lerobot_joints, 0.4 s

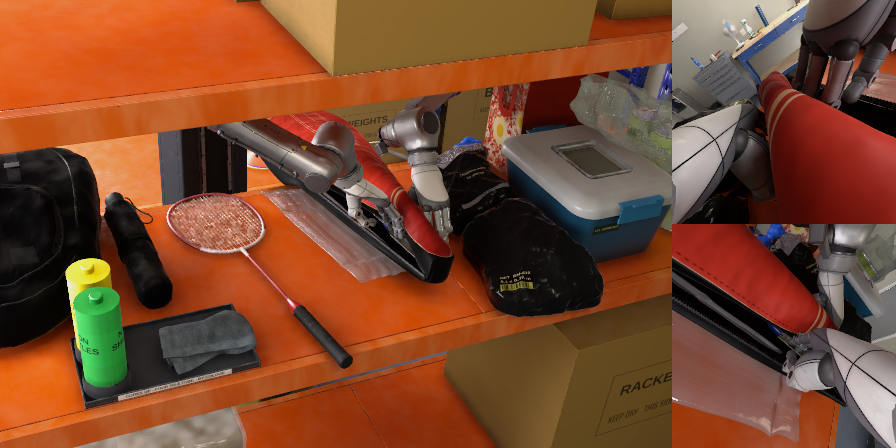R joints 96 60 -110 87 -54 39 130, 656 -178 79, 8 -20 -98, 28 94 -17, 37, tips 27 85 104, 27 137 122, 6 140 130, -14 136 122. L joints 79 36 -83 99 48 -57 72, 701 -34 46, -2 -7 -100, -93 38 -1, 91, tips 10 3 134, 22 -104 135, 6 -104 135, -11 -99 132. Torso joints 689. Base. Camera 1612 -1270 1064, -57 61 -55, 70 71 5
{"right_j1.pos": 96.4, "right_j2.pos": 60.1, "right_j3.pos": -110.0, "right_j4.pos": 86.7, "right_j5.pos": -53.6, "right_j6.pos": 38.6, "right_j7.pos": 129.7, "right_grip.pos": 36, "right_thumb_x.pos": 27.0, "right_thumb_y.pos": 85.3, "right_thumb_z.pos": 103.7, "right_index_x.pos": 26.6, "right_index_y.pos": 136.9, "right_index_z.pos": 122.2, "right_middle_x.pos": 6.0, "right_middle_y.pos": 140.3, "right_middle_z.pos": 129.6, "right_ring_x.pos": -14.5, "right_ring_y.pos": 135.9, "right_ring_z.pos": 122.3, "left_j1.pos": 78.8, "left_j2.pos": 36.1, "left_j3.pos": -83.1, "left_j4.pos": 99.0, "left_j5.pos": 48.3, "left_j6.pos": -57.2, "left_j7.pos": 72.0, "left_grip.pos": 88, "left_thumb_x.pos": 9.7, "left_thumb_y.pos": 3.5, "left_thumb_z.pos": 133.8, "left_index_x.pos": 21.5, "left_index_y.pos": -103.8, "left_index_z.pos": 135.0, "left_middle_x.pos": 6.5, "left_middle_y.pos": -104.0, "left_middle_z.pos": 135.4, "left_ring_x.pos": -11.2, "left_ring_y.pos": -98.5, "left_ring_z.pos": 131.6, "t1.pos": 689.3, "forward.pos": 0.0, "left.pos": 0.0, "turn_left.pos": 0.0}

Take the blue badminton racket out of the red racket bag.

{"right_j1.pos": 94.2, "right_j2.pos": 59.9, "right_j3.pos": -107.4, "right_j4.pos": 87.1, "right_j5.pos": -51.8, "right_j6.pos": 36.1, "right_j7.pos": 127.9, "right_grip.pos": 39, "right_thumb_x.pos": 26.8, "right_thumb_y.pos": 85.6, "right_thumb_z.pos": 103.4, "right_index_x.pos": 27.2, "right_index_y.pos": 139.0, "right_index_z.pos": 120.6, "right_middle_x.pos": 5.6, "right_middle_y.pos": 144.9, "right_middle_z.pos": 126.6, "right_ring_x.pos": -15.4, "right_ring_y.pos": 139.7, "right_ring_z.pos": 119.7, "left_j1.pos": 79.2, "left_j2.pos": 35.4, "left_j3.pos": -83.5, "left_j4.pos": 98.6, "left_j5.pos": 49.2, "left_j6.pos": -57.6, "left_j7.pos": 71.4, "left_grip.pos": 88, "left_thumb_x.pos": 9.8, "left_thumb_y.pos": 3.3, "left_thumb_z.pos": 134.0, "left_index_x.pos": 24.7, "left_index_y.pos": -103.4, "left_index_z.pos": 135.3, "left_middle_x.pos": 6.5, "left_middle_y.pos": -104.2, "left_middle_z.pos": 135.4, "left_ring_x.pos": -11.3, "left_ring_y.pos": -98.7, "left_ring_z.pos": 131.6, "t1.pos": 689.3, "forward.pos": 0.1, "left.pos": 0.0, "turn_left.pos": 0.0}
